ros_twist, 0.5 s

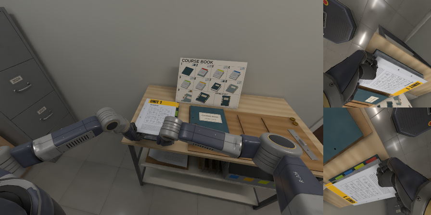R 533 77 65, 85 33 -41, -39 -13 -91, 0, tips 23 69 103, 22 78 126, 3 75 127, -13 77 122, -28 80 110. L 533 217 68, 86 -33 -39, 39 -5 92, 0, tips 23 -69 102, 22 -77 127, 4 -77 127, -12 -81 121, -28 -80 110. Base. Camera 116 17 595, 73 14 -66, 19 -98 0

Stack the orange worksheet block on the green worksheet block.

right_twist: {linear: {x: -0.003, y: 0.000, z: 0.011}, angular: {x: 0.00, y: -0.17, z: -0.01}}
right_gripper: {position: 0.000}
right_thumb: {thumb_x: 0.000, thumb_y: 0.000, thumb_z: 0.000}
right_index: {index_x: 0.000, index_y: 0.000, index_z: 0.000}
right_middle: {middle_x: 0.000, middle_y: 0.000, middle_z: 0.000}
right_ring: {ring_x: 0.000, ring_y: 0.000, ring_z: 0.000}
right_little: {little_x: 0.000, little_y: 0.000, little_z: 0.000}
left_twist: {linear: {x: -0.003, y: 0.001, z: 0.009}, angular: {x: 0.01, y: -0.16, z: 0.01}}
left_gripper: {position: 0.000}
left_thumb: {thumb_x: 0.000, thumb_y: 0.000, thumb_z: 0.000}
left_index: {index_x: 0.000, index_y: 0.000, index_z: 0.000}
left_middle: {middle_x: 0.000, middle_y: 0.000, middle_z: 0.000}
left_ring: {ring_x: 0.000, ring_y: 0.002, ring_z: 0.001}
left_little: {little_x: 0.000, little_y: 0.000, little_z: 0.000}
cmd_vel: {linear: {x: 0.000, y: 0.000}, angular: {z: 0.000}}
